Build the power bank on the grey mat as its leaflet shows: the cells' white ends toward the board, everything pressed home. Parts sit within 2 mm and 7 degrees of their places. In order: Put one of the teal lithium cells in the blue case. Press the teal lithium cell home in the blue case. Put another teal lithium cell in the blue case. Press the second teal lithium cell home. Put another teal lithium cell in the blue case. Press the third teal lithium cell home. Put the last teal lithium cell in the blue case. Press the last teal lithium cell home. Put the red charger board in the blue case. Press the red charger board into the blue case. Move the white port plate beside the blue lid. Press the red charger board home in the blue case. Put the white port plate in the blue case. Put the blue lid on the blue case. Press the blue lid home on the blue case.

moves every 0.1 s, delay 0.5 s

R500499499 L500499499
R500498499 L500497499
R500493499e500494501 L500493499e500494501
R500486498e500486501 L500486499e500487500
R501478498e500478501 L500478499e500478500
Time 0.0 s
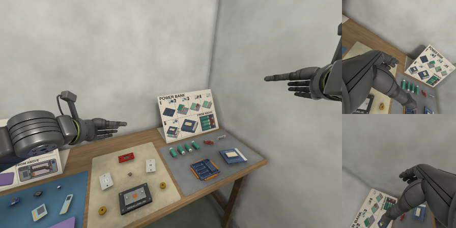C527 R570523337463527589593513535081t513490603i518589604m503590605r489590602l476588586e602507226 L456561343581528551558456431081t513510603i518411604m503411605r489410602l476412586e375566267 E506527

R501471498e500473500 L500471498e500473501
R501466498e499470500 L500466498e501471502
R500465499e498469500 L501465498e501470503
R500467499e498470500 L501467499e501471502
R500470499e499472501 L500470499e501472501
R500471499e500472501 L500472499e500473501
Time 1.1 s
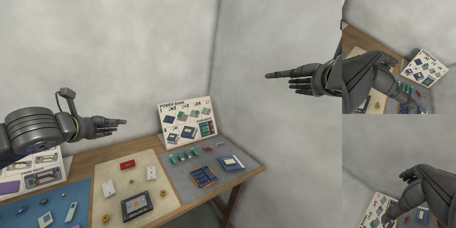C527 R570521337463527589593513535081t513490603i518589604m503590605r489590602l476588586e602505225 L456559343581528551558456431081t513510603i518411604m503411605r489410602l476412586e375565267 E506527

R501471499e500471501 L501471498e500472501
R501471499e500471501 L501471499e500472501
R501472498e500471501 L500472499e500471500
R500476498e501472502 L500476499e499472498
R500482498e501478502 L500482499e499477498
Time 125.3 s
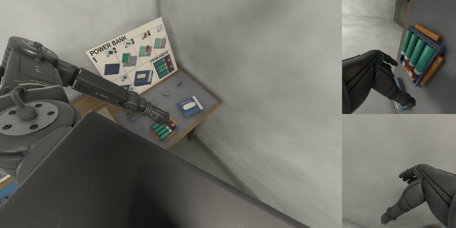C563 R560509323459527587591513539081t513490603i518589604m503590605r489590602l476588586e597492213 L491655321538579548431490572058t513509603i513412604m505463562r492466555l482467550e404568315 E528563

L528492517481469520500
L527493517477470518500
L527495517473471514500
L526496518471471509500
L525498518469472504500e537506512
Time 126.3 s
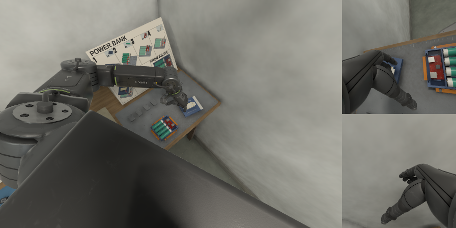C563 R560509323459527587591513539081t513490603i518589604m503590605r489590602l476588586e597492213 L506651333466594500407467517061t513511603i513411604m505463562r492466555l482467550e429585323 E528563

L515506515478470481500
L513508514480470480500
L511510512483472481500
L508511509487476484500
L506509506492482488500
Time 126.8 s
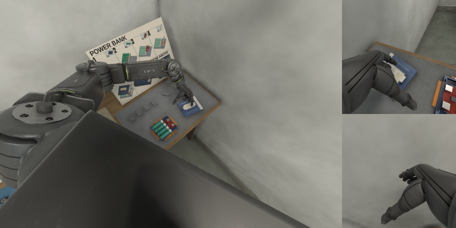C563 R560509322459527587591513539081t513490603i518589604m503590605r489590602l476588586e597492213 L514652338483589457402479494061t513511603i513411604m505463562r492466555l482467550e435588324 E528563

L503506503496489493500
hold
hold
hold
hold
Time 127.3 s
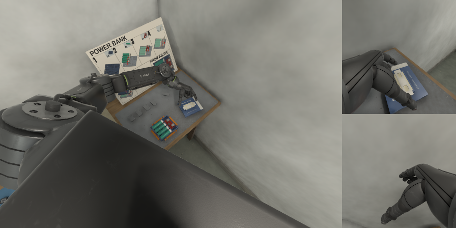C563 R560509322459527587591513539081t513490603i518589604m503590605r489590602l476588586e597492213 L521655343526573436409498460061t513511603i513411604m505463562r492466555l482467550e435597317 E528563

hold
hold
hold
hold
hold
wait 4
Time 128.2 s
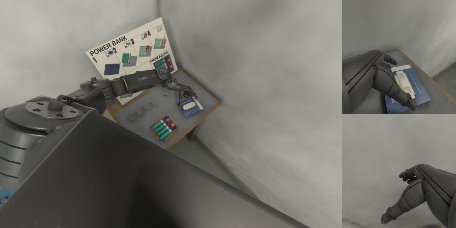C563 R560509323459527587591513539081t513490603i518589604m503590605r489590602l476588586e597492213 L521656343531571437410500455061t513511603i513411604m505463562r492466555l482467550e435599316 E528563

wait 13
L501506498500500499500
L502513497
L502516497
L501515498
L500510499
hold
hold
hold
hold
hold
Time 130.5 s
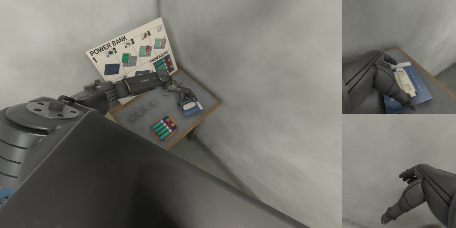C563 R560509323459527587591513539081t513490603i518589604m503590605r489590602l476588586e597492213 L522660343532570437410500456061t513511603i513411604m505463562r492466555l482467550e438601315 E528563

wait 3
Lt500499500i500503501
Lt500494501i500511502
Lt500489501
Lt500492501i500508501
Lt500497500
Lt500492502i500510501m500500499r500500499
Lt501483502i501519501m500500497r500500498l501500498
Lt501476501i501523500r500500497
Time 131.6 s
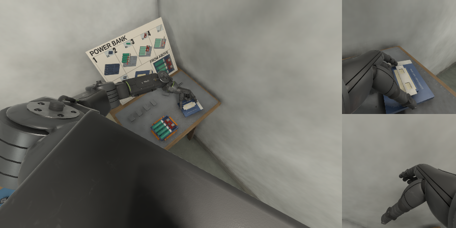C563 R560509323459527587591513539081t513490603i518589604m503590605r489590602l476588586e597492213 L522661343532571437410500455054t513507604i513418605m505463562r492466555l482467550e438601315 E528563

Lm500500497
L500497499t500476500m500500497r500500498l500500498
L500493499i501523499r500500498
L500489499m500500497r500500498l500500498
L499487499
L499489499m500500498r500500498l500499498
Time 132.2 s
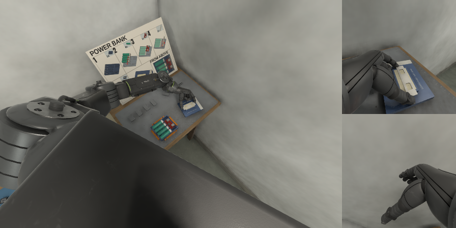C563 R560509323459527587591513539081t513490603i518589604m503590605r489590602l476588586e597492213 L522661343532571437410500455047t513503605i512422606m505463559r492466553l482467548e438601315 E528563

Lm500500498r500500498
hold
hold
Lm500499499r499499499l500499499
hold
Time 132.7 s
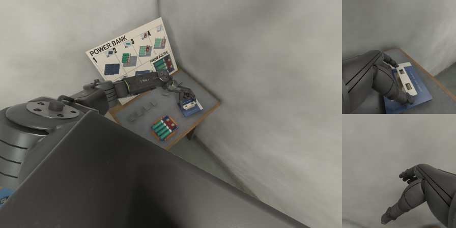C563 R560509323459527587591513539081t513490603i518589604m503590605r489590602l476588586e597492213 L522658343532571437410500455047t512503604i512422605m505463555r492467550l482467545e436600315 E528563

hold
L499496497503503501500
L497491494507507503500r500499499l500500499
L494488490513512505500
L492487487518517507500
L490488485522520507500
L489489484524521507500
L489490483525522506500
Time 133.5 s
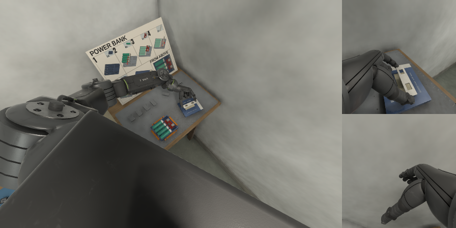C563 R560509323459527587591513539081t513490603i518589604m503590605r489590602l476588586e597492213 L522657342531572437410501457048t512503604i512422605m505462553r491466548l482465543e435599316 E528563

L488492482526522504500
L488493482526523503500
L487495481526523501500
L487496482526523500500
L486497482526522498500
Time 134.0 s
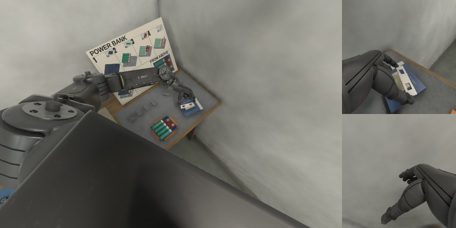C563 R560509323459527587591513539081t513490603i518589604m503590605r489590602l476588586e597492213 L518653338511588454402501479048t512503604i512422605m505462553r491465547l482465543e429592319 E528563

L486498482525522496500
L486499481525522495500
L486500481525522493500
L485502481524523492500
L484504482524523490500
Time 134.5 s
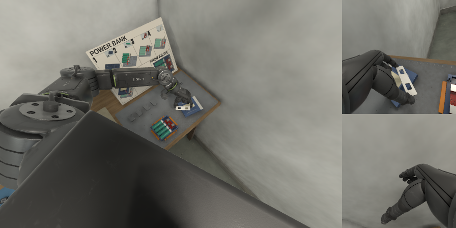C563 R560509323459527587591513539081t513490603i518589604m503590605r489590602l476588586e597492213 L513652333499599487400500510048t512503604i512422605m505462553r491465547l482465543e422587319 E528563

L484505482523523489500
L484506483522522487500
L484507483522522486500
L485509484520521485500
L486511484517520485500
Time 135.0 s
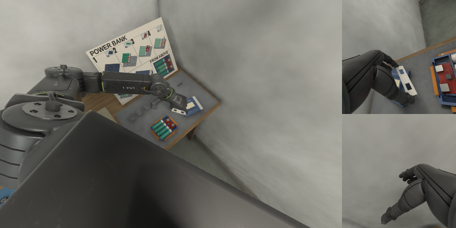C563 R560509323459527587591513539081t513490603i518589604m503590605r489590602l476588586e597492213 L507652327509598520408500539048t512503604i512422605m505462553r491465547l482465543e413585315 E528563

L487512487515518486500
L489514490513514488500
L491513494510511491500t499477501i502523500r500499500
L494509496507506494500
hold
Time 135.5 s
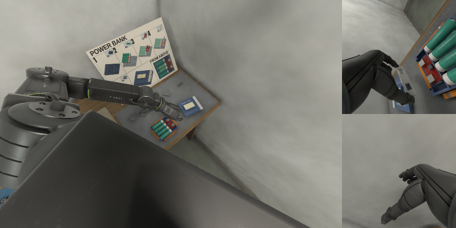C563 R560509323459527587591513539081t513490603i518589604m503590605r489590602l476588586e597492213 L502654321535584541424500565048t512503604i512422605m505462553r491465547l482465543e405581311 E528563

hold
L500500499t502477500
hold
hold
L501502500498500500500
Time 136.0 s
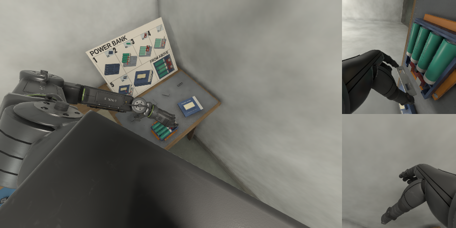C563 R560509323459527587591513539081t513490603i518589604m503590605r489590602l476588586e597492213 L499659318553572544436500577048t511502605i513422606m505462553r492464547l482465543e402583307 E528563

L501505500496500500500t503478501i501523499
hold
hold
hold
hold
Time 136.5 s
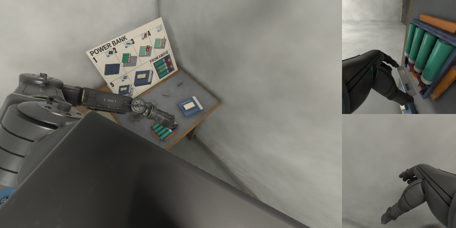C563 R560509323459527587591513539081t513490603i518589604m503590605r489590602l476588586e597492213 L499659318554571545436500577048t511502604i513422606m505462553r492464547l482465543e402584307 E528563

hold
L500500499502500498500
L500501498505500497500
L499503498505500497500
L499503498504500497500
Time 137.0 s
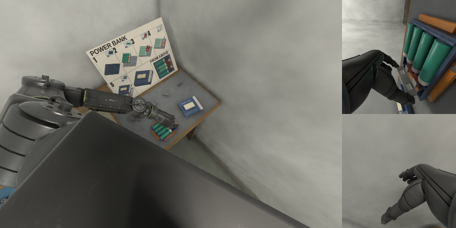C563 R560509323459527587591513539081t513490603i518589604m503590605r489590602l476588586e597492213 L499660319554573542436503577048t513503604i512423606m505462553r492464547l482465543e403585306 E528563

hold
hold
L500500499501500500500
hold
hold
Lt501476501
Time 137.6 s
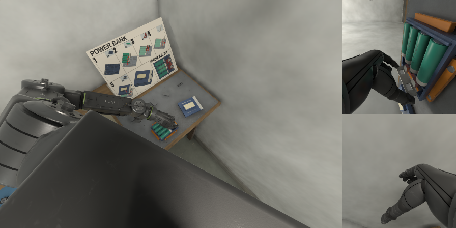C563 R560509323459527587591513539081t513490603i518589604m503590605r489590602l476588586e597492213 L499661318556569545436501577048t513503604i512423606m505462553r492464547l482465543e402587303 E528563

L500500499
L500503499
L500505499
L500505499
hold
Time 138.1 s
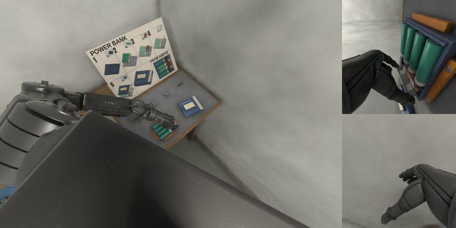C563 R560509323459527587591513539081t513490603i518589604m503590605r489590602l476588586e597492213 L499661318557568546436501577048t513503604i512423606m505462553r492464547l482465543e402587303 E528563

hold
hold
hold
hold
Lt501488501i501511500
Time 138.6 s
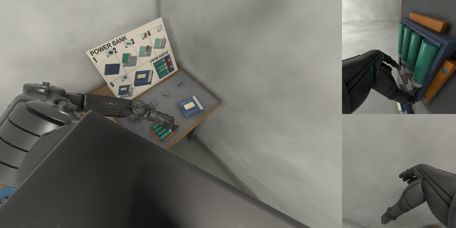C563 R560509323459527587591513539081t513490603i518589604m503590605r489590602l476588586e597492213 L499663318557568546436501577048t513503605i512422606m505462553r492464547l482465543e402589302 E528563

Lt501500500i500501500
Lt500501500i500499500
Lt500502500i500499500
Lt500502500i500499500
Lt500502500i500498500
Lt501505499i500493499m500501503r500500501l500501503
Lm500501506r500502505
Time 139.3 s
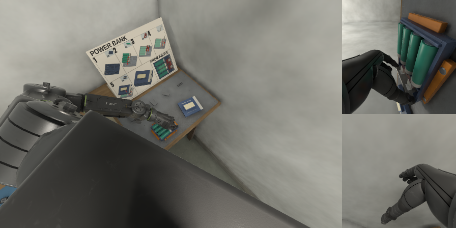C563 R560509323459527587591513539081t513490603i518589604m503590605r489590602l476588586e597492213 L499663319557568546436501577050t512504604i513421605m505462553r492464547l482465543e402589302 E528563

Lm500501506r500501504l501502505
Lt500501500m500500505l500500503
Lm500500504r500500502l500500503
Lt500499500
L500497499t500498500r500500502
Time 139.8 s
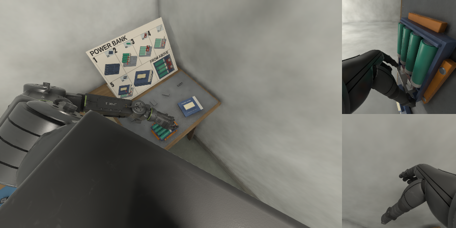C563 R560509323459527587591513539081t513490603i518589604m503590605r489590602l476588586e597492213 L499663319557568546436501577057t512509604i512415605m505463555r492464548l481466544e402589302 E528563

L500493499r500500502
L500490499t500499500l501500501
L500488499
L500489499r500500501
L500493499l500501501
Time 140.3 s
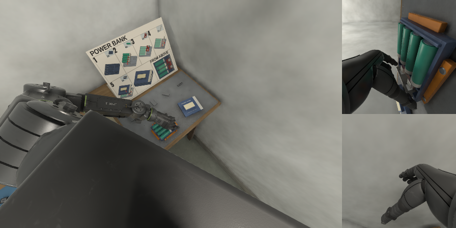C563 R560509323459527587591513539081t513490603i518589604m503590605r489590602l476588586e597492213 L499663318557568546436501577059t513510603i512413604m505464562r492466553l481466548e402589302 E528563

Lr500501501
hold
hold
hold
hold
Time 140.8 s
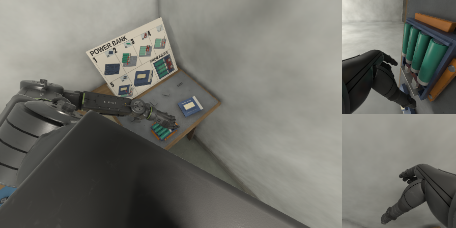C563 R560509323459527587591513539081t513490603i518589604m503590605r489590602l476588586e597492213 L499660319557568546436501577058t513508603i512413604m505464562r492466555l482466549e401586304 E528563

hold
L500499499500499500500t500499501i500501501
L503494500499493500500t500497501i500503501
L507489502499487500500
L511486505498481500500
L513486509499478500500t500499500i500501500
L513489512498477501500
L514492515498473502500
L519493518498468502500
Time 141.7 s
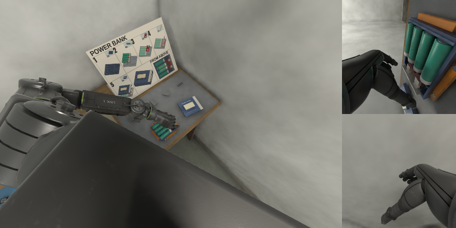C563 R560509323459527587591513539081t513490603i518589604m503590605r489590602l476588586e597492213 L499658319555569548434501575055t513507604i512415605m505464562r492466555l482467550e402584306 E528563

L524494520498464502500
L528495522498461502500
L530497523497460502500
L531499523497459502500e554525511
L531501523497459501500e558526508
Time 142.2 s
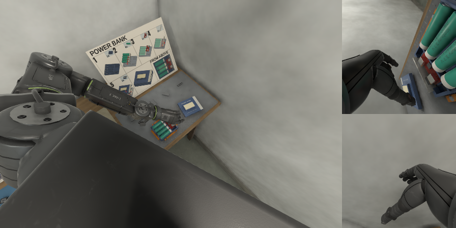C563 R560509323459527587591513539081t513490603i518589604m503590605r489590602l476588586e597492213 L505654323538570560414503551053t513505604i513416605m505464562r492466555l482467550e412576319 E528563

L531503523497459501500
L527505520498463501500
L521507515498470501500
L514507508499479500500
L507505504
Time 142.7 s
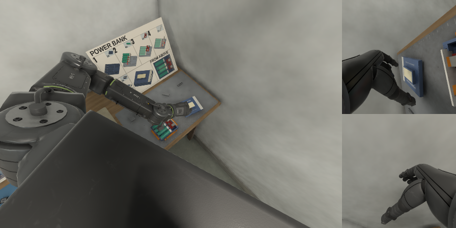C563 R560509323459527587591513539081t513490603i518589604m503590605r489590602l476588586e597492213 L514653333502573568400502501053t513505604i513416605m505464562r492466555l482467550e431584325 E528563

L503502501500494500500
hold
L500500499
hold
hold
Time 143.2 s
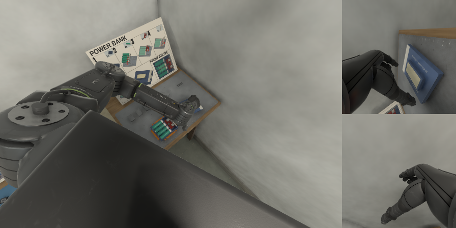C563 R560509323459527587591513539081t513490603i518589604m503590605r489590602l476588586e597492213 L522655340473575560409500459053t513505604i513416605m505464562r492466555l482467550e446592324 E528563

L501507499500500499500
L501513499
L501517499
L500516499
L500511499
L499506499
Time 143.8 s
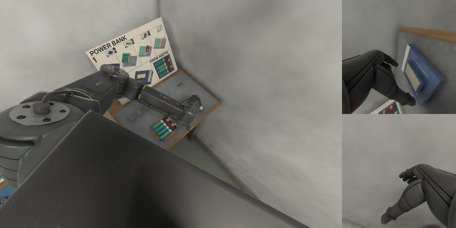C563 R560509323459527587591513539081t513490603i518589604m503590605r489590602l476588586e597492213 L523656340470575559410500456053t513505604i513416605m505464562r492466555l482467550e448593323 E528563

hold
hold
hold
hold
hold
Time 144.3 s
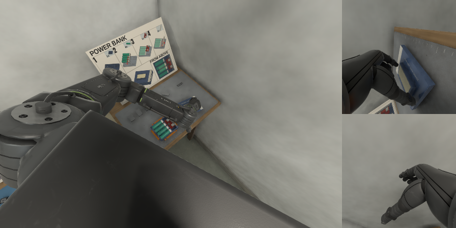C563 R560509323459527587591513539081t513490603i518589604m503590605r489590602l476588586e597492213 L523662340471575559410500456053t513505604i513416605m505464562r492466555l482467550e449595322 E528563

Lt500494500i500507500
Lt500488500i500512500
Lt500495501i500505501
Lt501486501i501513501m500500498r500500498l501500498
Lt501477499i502523499m500500497
Lt502472497i502528497r500500497
L500496499m500500497l501500498
L499487499m500500497r500500498e499493505
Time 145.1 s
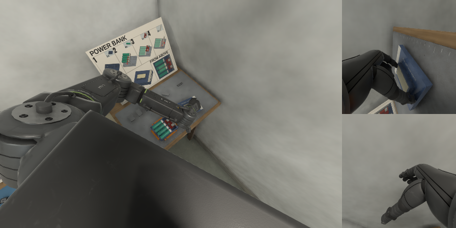C563 R560509323459527587591513539081t513490603i518589604m503590605r489590602l476588586e597492213 L523662340471575559410500456042t513498605i512424605m505464562r492466555l482467550e449595321 E528563

L496481496500499500500r500500498l500500498e496491506
L490480491500498500500m500500497r500500498l500500498e490495503
L486483484500497500500e481510491
L486484479500497499500t501474497m500500498r500500498l500500498e467539461
L476486474500495499500e454563427
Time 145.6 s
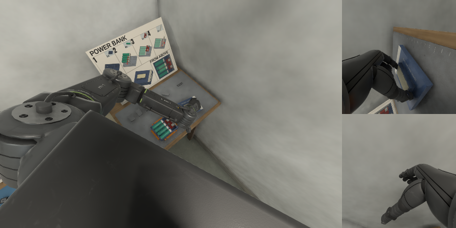C563 R560509323459527587591513539081t513490603i518589604m503590605r489590602l476588586e597492213 L523661340471575559410500456039t513496605i513425606m505463558r492467552l483467547e448595322 E528563

L461487468501492500500m500499498r500499498l500499498e447570398
L445491463502490502500e448558389
L438495458502488502500e452537394
L438500455502488502500e456519405
L441504453502489502500r500499499l500499499e461506411
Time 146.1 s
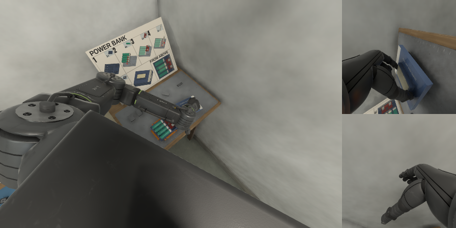C563 R560509322459527587591513539081t513490603i518589604m503590605r489590602l476588586e597492213 L520654334471576557411501454039t513496605i512426606m505463555r492467549l482467545e440602314 E528563

L450509459502490502500e468499422
L461513467502492502500e478496435
L475512478e488496455
L486509487501497501500t500474497r499499499
hold
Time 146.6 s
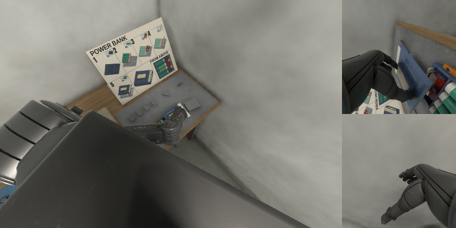C563 R560509323459527587591513539081t513490603i518589604m503590605r489590602l476588586e597492214 L499652318463576553418501442039t513496605i512426606m505462553r492466548l482466543e421618276 E528563

hold
L499500499
hold
hold
L500503499
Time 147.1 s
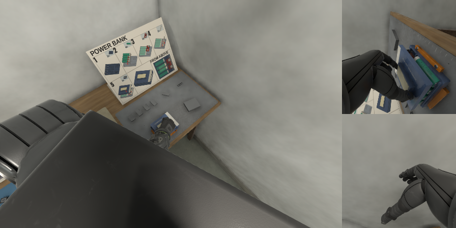C563 R560509323459527587591513539081t513490603i518589604m503590605r489590602l476588586e597492214 L488656310458575551423500437039t512496605i512426606m505462553r491464547l482465543e415616259 E528563

L500509498e504502492
L500513498501499501500e505503488
L500514498e506503486
L499514499e506502487
L500513499500500500500e505501487
L499513499t503473497e503501490
Le502501494
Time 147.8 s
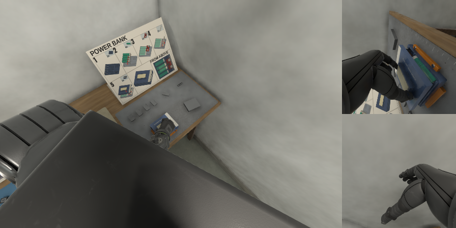C563 R560509323459527587591513539081t513490603i518589604m503590605r489590602l476588586e597492214 L488657309458575551423500436039t512496605i512426606m505462553r491464547l482465543e415617257 E528563

L498506500e501500493
L498499501e500500492
L498497501
L498497501
hold
